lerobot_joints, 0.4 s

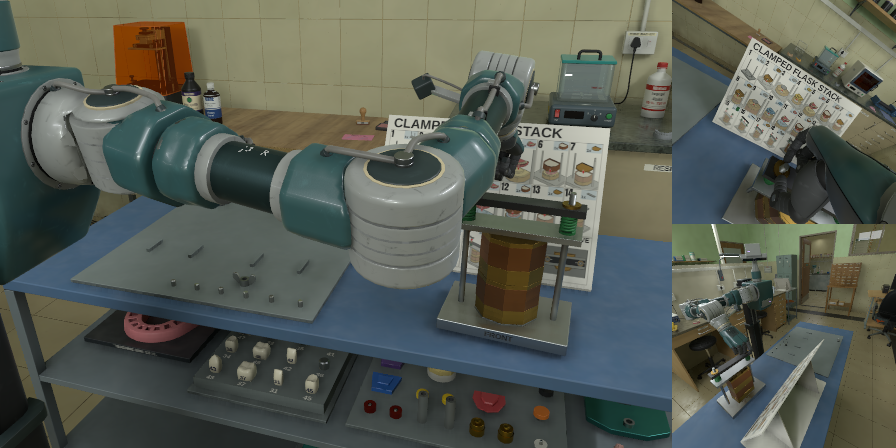R joints 102 107 -92 101 95 -64 0, 397 -526 1069, 0 13 -99, 100 -10 -1, 10, tips 18 29 107, 18 63 108, 6 45 63, -11 43 56, -22 42 51. Torso joints 726. Base. Camera -450 -585 1397, 86 29 -41, 31 -95 -2
{"j1.pos": 101.8, "j2.pos": 107.4, "j3.pos": -91.7, "j4.pos": 101.1, "j5.pos": 95.1, "j6.pos": -63.7, "j7.pos": 0.5, "grip.pos": 10, "thumb_x.pos": 18.0, "thumb_y.pos": 29.1, "thumb_z.pos": 107.0, "index_x.pos": 17.7, "index_y.pos": 63.4, "index_z.pos": 108.1, "middle_x.pos": 6.3, "middle_y.pos": 44.9, "middle_z.pos": 62.7, "ring_x.pos": -10.6, "ring_y.pos": 42.9, "ring_z.pos": 56.2, "little_x.pos": -22.2, "little_y.pos": 41.9, "little_z.pos": 51.1, "t1.pos": 725.6, "forward.pos": 0.0, "left.pos": 0.0, "turn_left.pos": 0.0}

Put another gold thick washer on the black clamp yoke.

{"j1.pos": 101.8, "j2.pos": 107.3, "j3.pos": -91.8, "j4.pos": 101.1, "j5.pos": 95.1, "j6.pos": -63.5, "j7.pos": 0.5, "grip.pos": 15, "thumb_x.pos": 18.6, "thumb_y.pos": 25.7, "thumb_z.pos": 108.2, "index_x.pos": 17.6, "index_y.pos": 66.4, "index_z.pos": 108.2, "middle_x.pos": 6.3, "middle_y.pos": 44.9, "middle_z.pos": 63.2, "ring_x.pos": -10.8, "ring_y.pos": 43.0, "ring_z.pos": 56.1, "little_x.pos": -21.8, "little_y.pos": 42.0, "little_z.pos": 51.0, "t1.pos": 725.6, "forward.pos": 0.0, "left.pos": 0.0, "turn_left.pos": 0.0}
